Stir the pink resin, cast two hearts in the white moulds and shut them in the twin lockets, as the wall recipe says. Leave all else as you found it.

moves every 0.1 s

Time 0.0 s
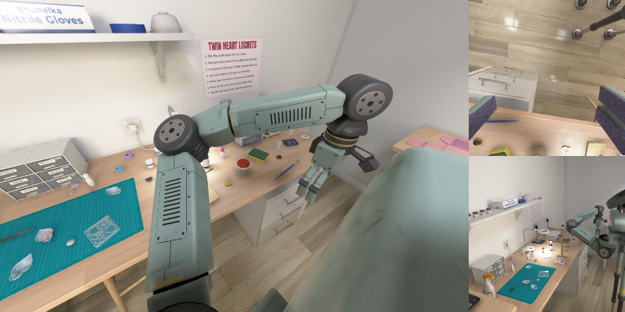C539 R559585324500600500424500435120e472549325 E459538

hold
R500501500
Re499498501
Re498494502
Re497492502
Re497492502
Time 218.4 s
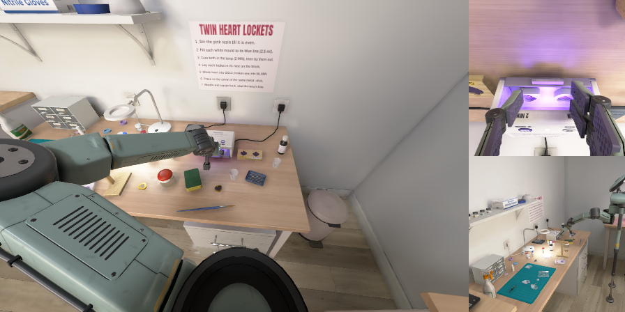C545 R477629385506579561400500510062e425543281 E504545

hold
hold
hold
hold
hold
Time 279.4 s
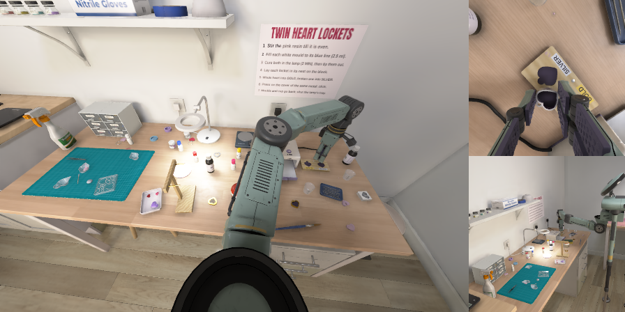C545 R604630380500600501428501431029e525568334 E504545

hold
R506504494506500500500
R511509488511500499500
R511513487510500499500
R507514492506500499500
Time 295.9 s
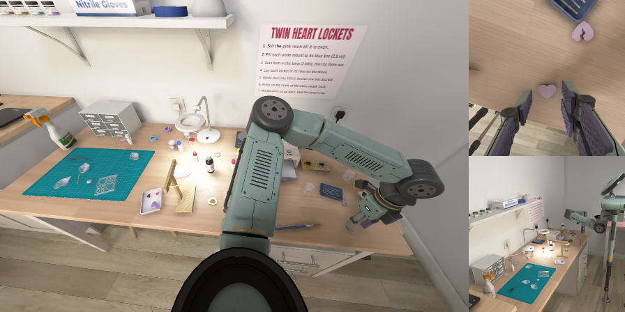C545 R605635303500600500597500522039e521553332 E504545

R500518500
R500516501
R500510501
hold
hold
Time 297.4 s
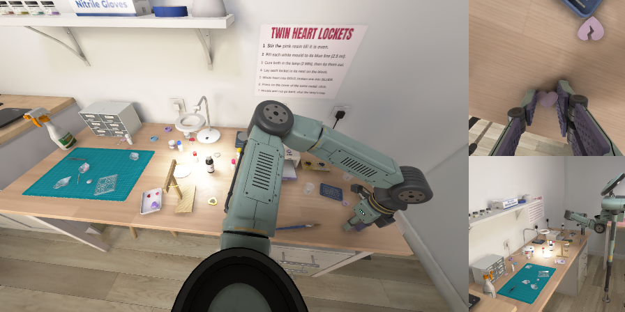C545 R605641304500600500597500523027e522556332 E504545

R500485501
R499470506500501500500
R495468524500504500500
R491478542500506500500
R488488556500508500500
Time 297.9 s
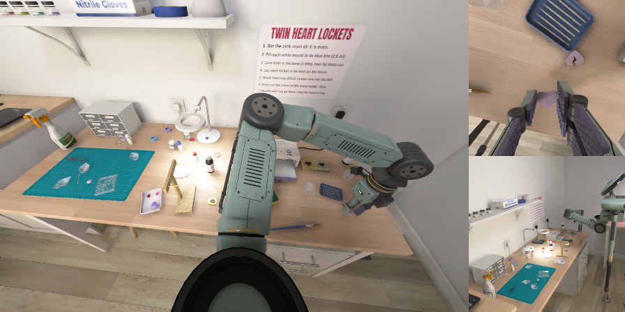C545 R603629313500600500598500518027e516552332 E504545

R487496559500509500500
R487500561500509500500
R487501560500508500500
R487501561501508500500
R487501559501508500500
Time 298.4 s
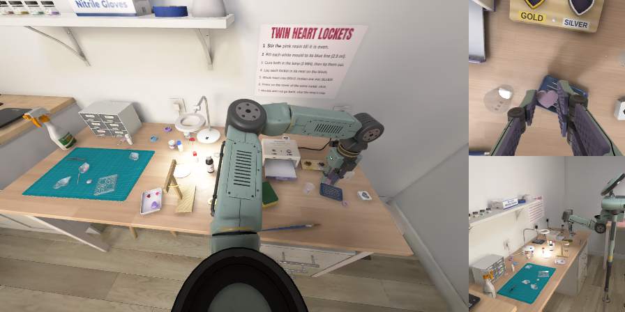C545 R596628348500600499600500501027e507556335 E504545

R487500560501509500500
R488501559501509500500
R490503548501507500500
R493505533501505500500
R497504518
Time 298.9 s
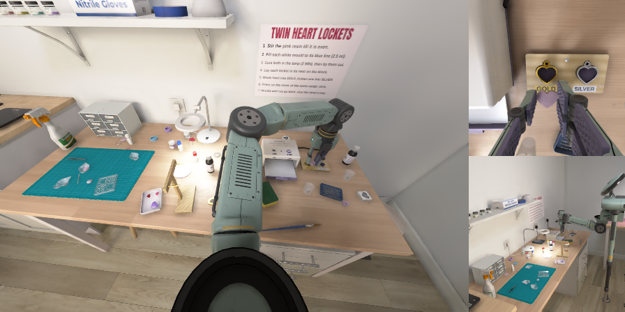C545 R590630373500600499599500489027e508562336 E504545

hold
hold
hold
hold
hold
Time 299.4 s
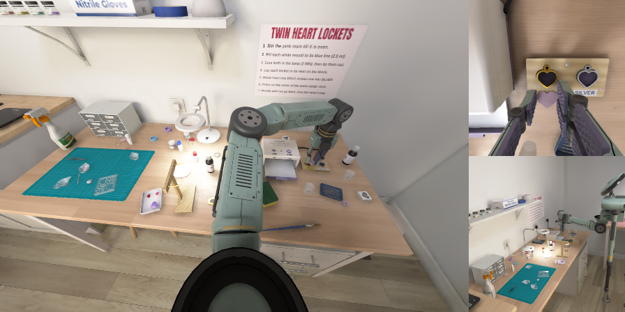C545 R591630373500600500599500489027e508562336 E504545

R500500500
hold
hold
R501506507
R501511514500499500500
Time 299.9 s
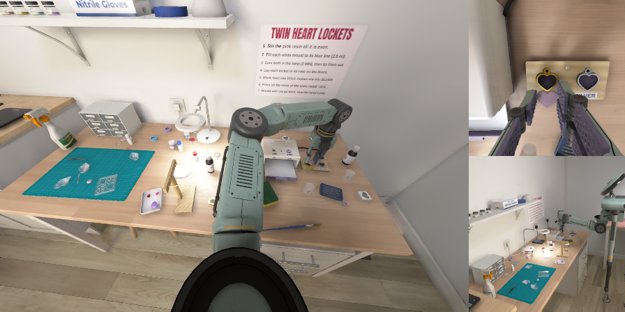C545 R591632375500600500599500489027e509562336 E504545

R501515513
R501514507
R501509503
hold
hold
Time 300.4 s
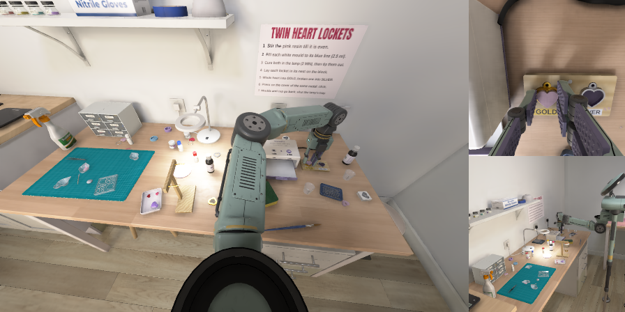C545 R591636378500600500599500490027e511566336 E504545

hold
hold
R500501500
hold
hold
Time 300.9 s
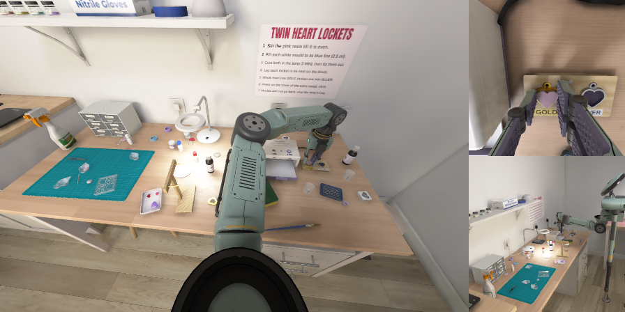C545 R591636378500600500599500490027e511566336 E504545

hold
R500500500500500500511
hold
hold
hold
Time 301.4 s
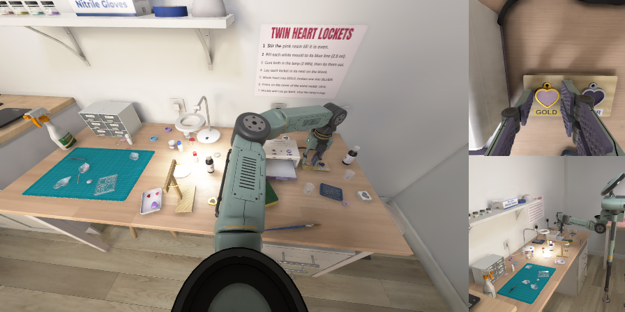C545 R591636378500600500599500490038e511566336 E504545

hold
hold
hold
hold
R502487496500499500503
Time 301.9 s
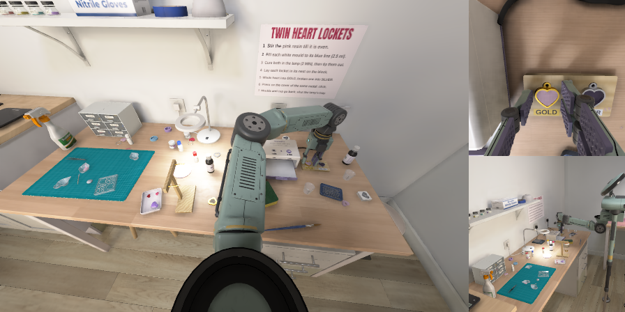C545 R591636378500600500599500490038e511566336 E504545

R504476489500498500500
R511479472500495500500
R518491455500492500500
R522499447500490500500
R523500445500489500500
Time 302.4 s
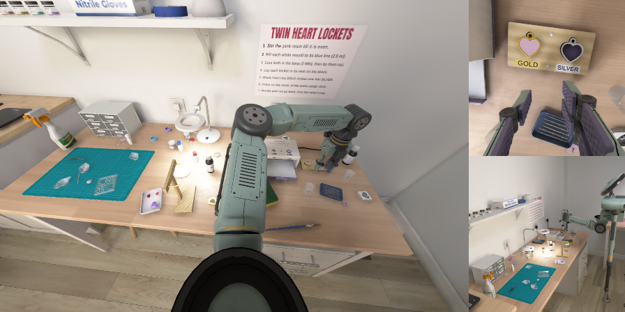C545 R599629358501600501600499503041e511559335 E504545

R523500445499490500500
R522501446499490500500
R523502446499490500500
R521502449499490500500
R515507461499492500500
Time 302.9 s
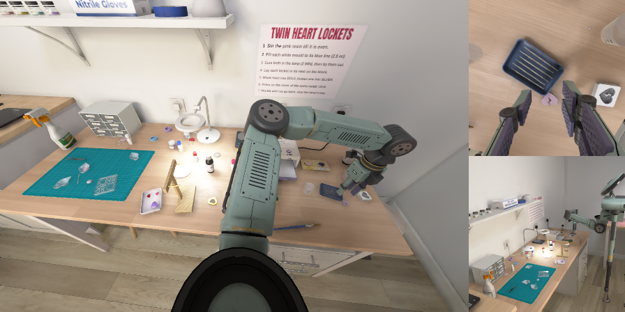C545 R609630333500600500598500519041e520555333 E504545

R510512475500495500500
R505510489
hold
R500500500499500500500
hold
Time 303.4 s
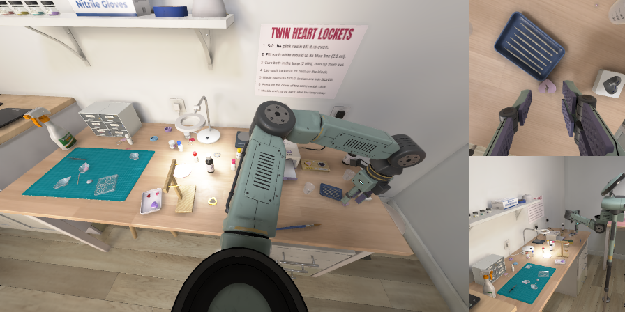C545 R612633326500600500597500524041e523556332 E504545

hold
hold
R500507500500500500497
R500515500500499500500
R500519500
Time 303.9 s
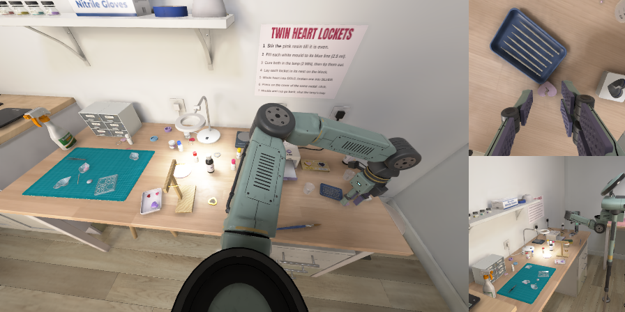C545 R612637326500600500597500525038e524558332 E504545

R500516500
R500510499
hold
hold
hold
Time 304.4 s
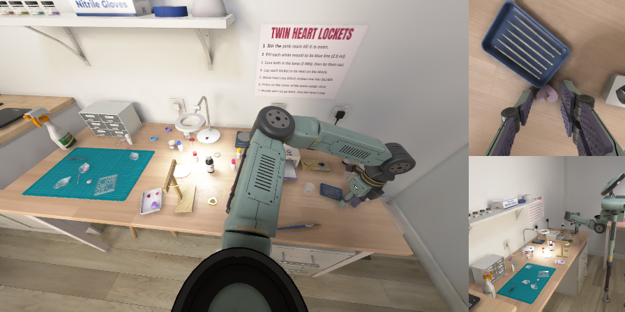C545 R612641325500600500597500524038e524560333 E504545

hold
R500500501500500500487
hold
R500500500
hold
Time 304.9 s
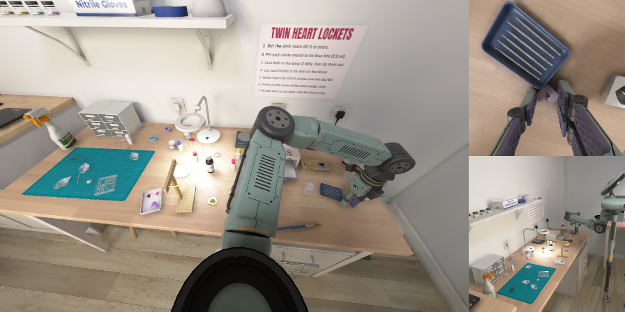C545 R612641326500600500597500524027e524560333 E504545

hold
R500500500500500500497
hold
hold
R500485500500508500500
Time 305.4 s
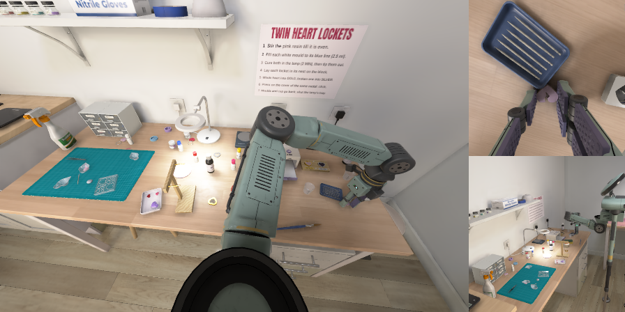C545 R612640326500600500597500524026e524560333 E504545

R500469501500517500500
R500460506500528500500
R499464512500537500500
R498477519500542500500
R498492523500544500500
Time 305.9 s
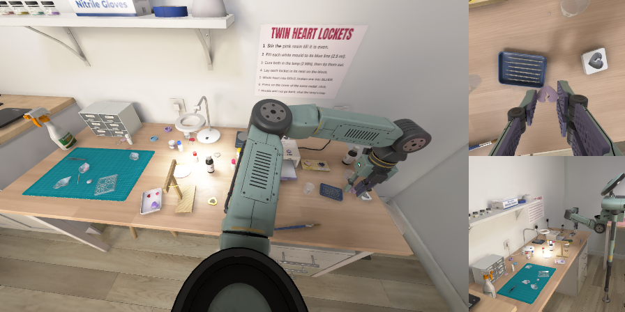C545 R612624332500600500593500464026e522555332 E504545

R498501526500544500500
R498502527500545500500
R497503527500544500500
R498503526501544500500
R498503526501544500500
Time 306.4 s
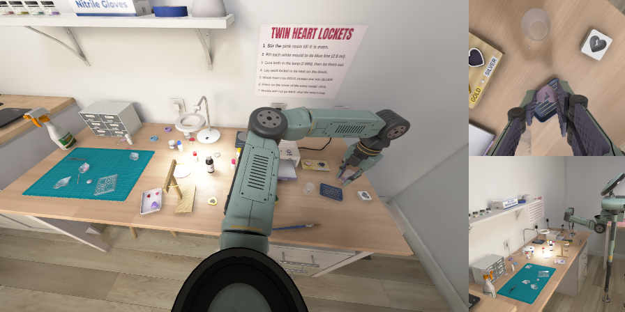C545 R611625345500600500539500408026e521561334 E504545

R498502526501544500500
R497502526500544500500
R498503525500543500500
R498503526500544500500
R498502526501544500500
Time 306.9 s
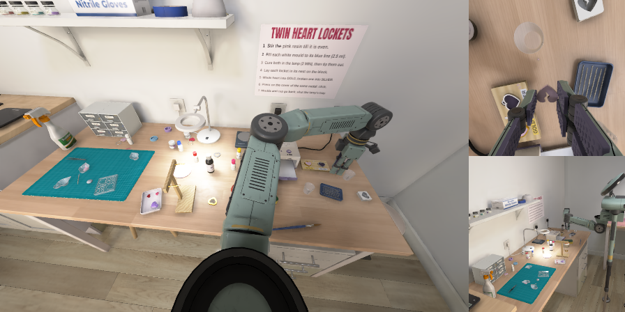C545 R609627359500600499461499408026e522565334 E504545

R497502526501544500500
R497502526500544500500
R498503527500545500500
R499503526500544499500
R498502526501544499500
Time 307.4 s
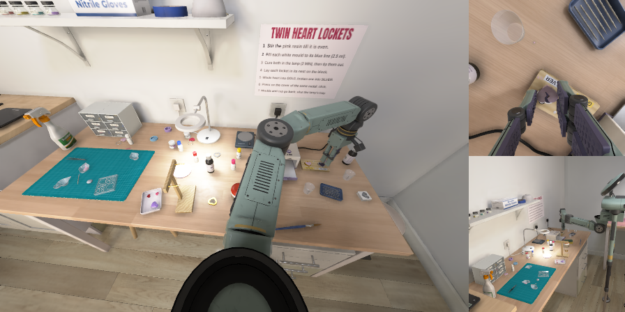C545 R608628373500600499407500464026e527569334 E504545

R497502525501542500500
R498505521501535500500
R499507515500525500500
R500505507500513500500
R500501502501504500500
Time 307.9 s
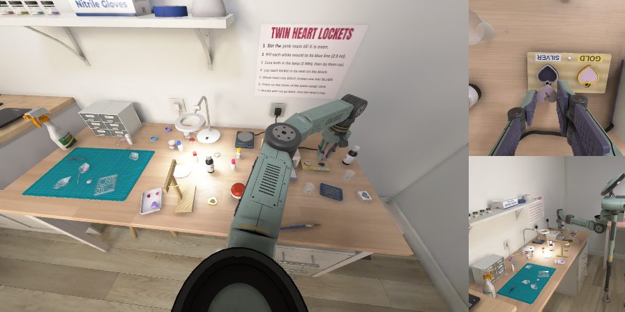C545 R608630381500600499400500510026e532571332 E504545

hold
hold
hold
hold
hold
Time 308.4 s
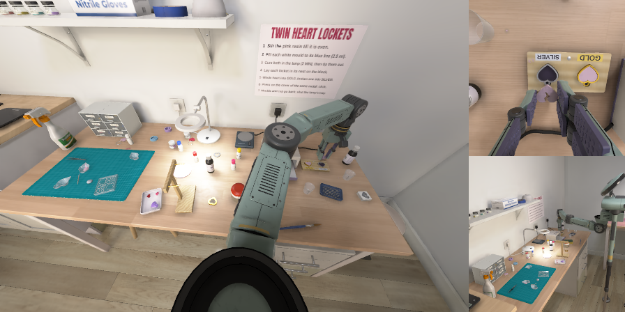C545 R608630381500600500400500509026e532571332 E504545

R499506492500502500500
R499511486500503500500
R499515487
R499513492500501500500
R499509496
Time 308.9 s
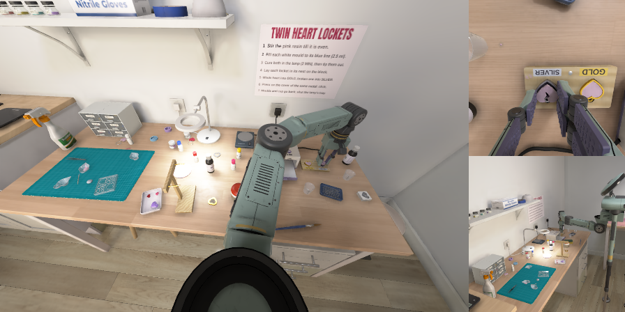C545 R607636376500600500401500513026e527573334 E504545

hold
hold
hold
R501502500
hold
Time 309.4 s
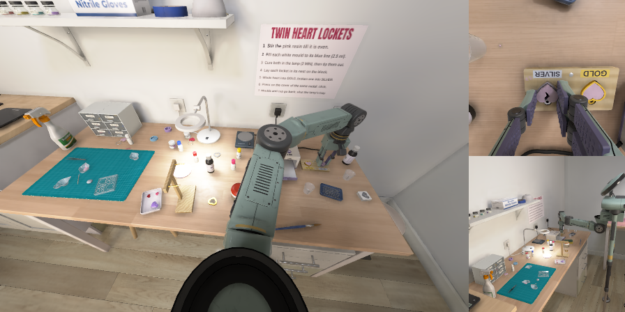C545 R607636376500600500401500513026e527574334 E504545

R500502500
hold
hold
R500501500500500500511
hold
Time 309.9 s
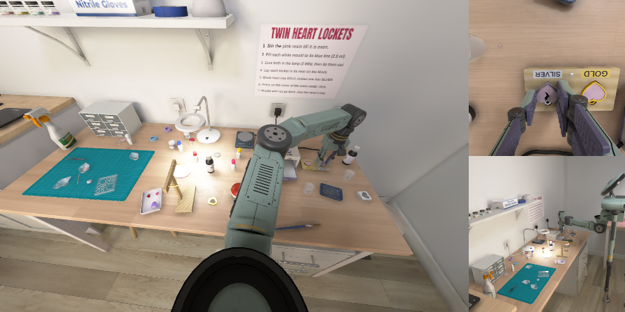C545 R607636376500600500401500513026e527574334 E504545

hold
hold
hold
hold
hold
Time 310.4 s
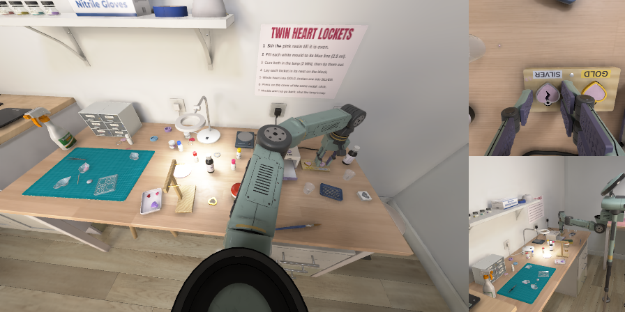C545 R607637376500600500401500513038e527574334 E504545

hold
R498496500
R497493501
R494495501
R492499501
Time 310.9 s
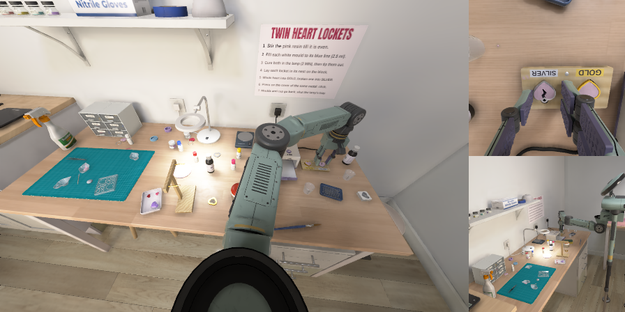C545 R605635376500600500401500513038e526573334 E504545

R494500501
hold
hold
hold
R500501500
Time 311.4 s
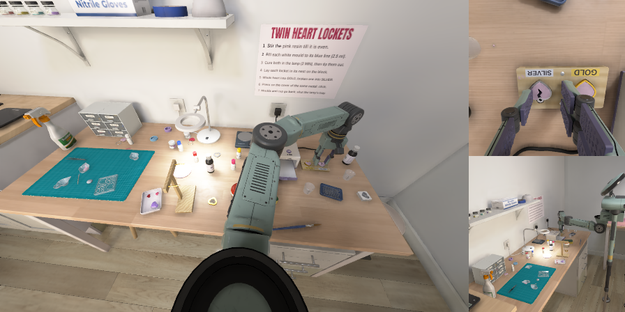C545 R604635377500600500401500513038e524573335 E504545

R500502500
R499503500
R499504499
R499504499
R499505499
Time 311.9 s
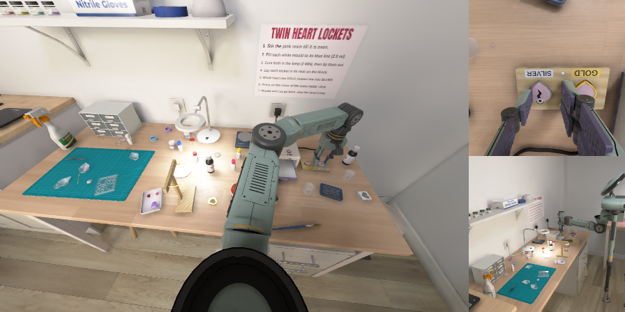C545 R604636377501600501401501513038e524573335 E504545

R499506499
R500500500
hold
hold
hold
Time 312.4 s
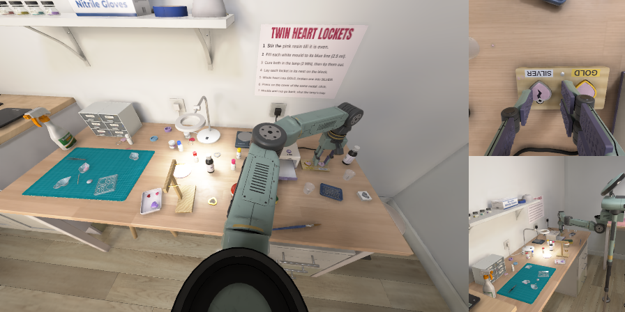C545 R604635377501600500401501513038e524573335 E504545

hold
hold
R505492499
R510485498
R509487499
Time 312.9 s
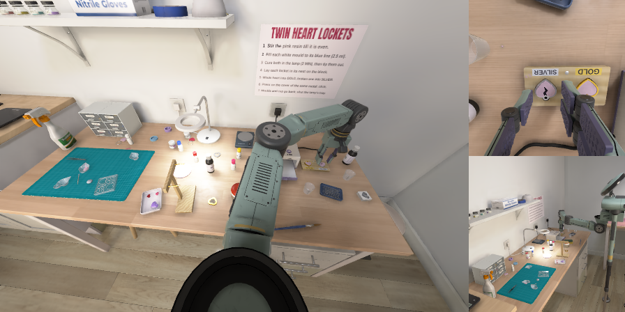C545 R607632376501600500401500513038e526572334 E504545

hold
hold
hold
hold
R496505501499500500500
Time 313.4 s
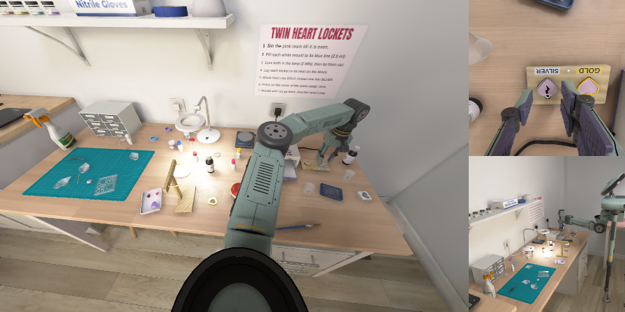C545 R607631376500600500401500513038e527571334 E504545

R492510502
R493511502
R496508501
R499504500
R500502500
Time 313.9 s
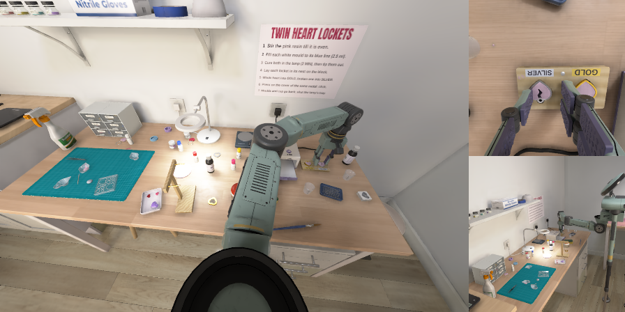C545 R605635377500600499401500513038e525573335 E504545

hold
hold
hold
R500501499
R500502499
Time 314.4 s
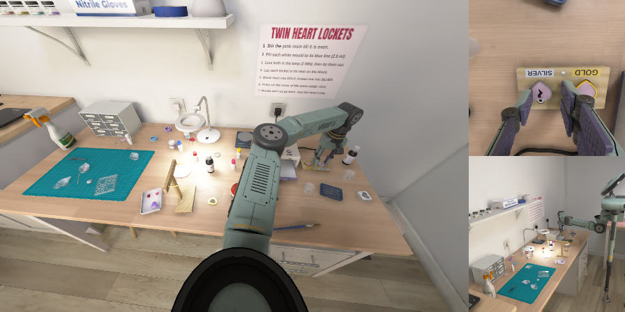C545 R605635377500600500401501513038e525573335 E504545

R499502498
hold
R500502498500500501500
hold
R500502498
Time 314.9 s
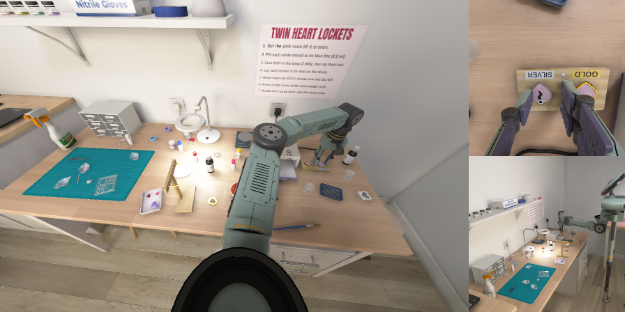C545 R605635376500600500401500513038e524573335 E504545

R499502498500500500500
R498502499
hold
R498502500
R498502501
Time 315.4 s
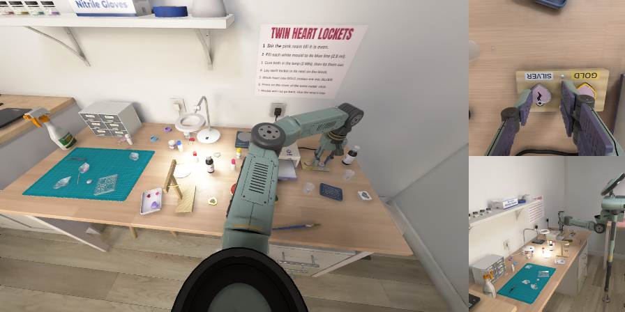C545 R604635376501600500401501513038e523573335 E504545

hold
hold
hold
R499503501
R499505501
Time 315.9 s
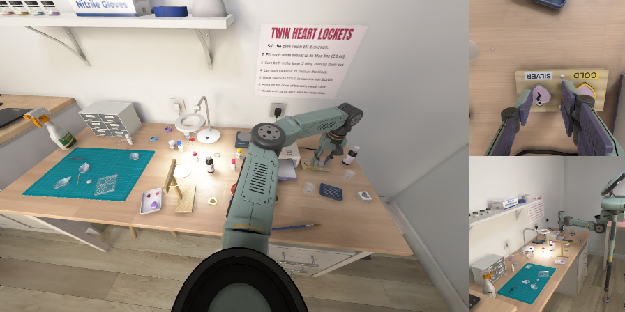C545 R604636376501600500401501513038e523573335 E504545

R499506502
R499507502
hold
R498508502
R497508502
